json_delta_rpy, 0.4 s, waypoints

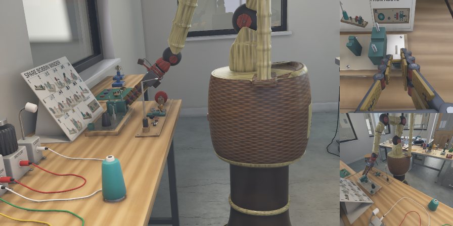R 566 -48 61, 74 12 -66, 18 -98 2, 18. Base. Camera -76 1525 471, 27 -92 -28, -96 -26 -7

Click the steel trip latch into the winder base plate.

{"arm": {"position": {"x": -2.1, "y": 0.3, "z": -17.8}, "rotation": {"roll": -0.2, "pitch": 0.6, "yaw": 0.0}, "grip": 0.07}, "base": {"forward": 0.2, "left": -0.2, "turn_left": 0.0}}
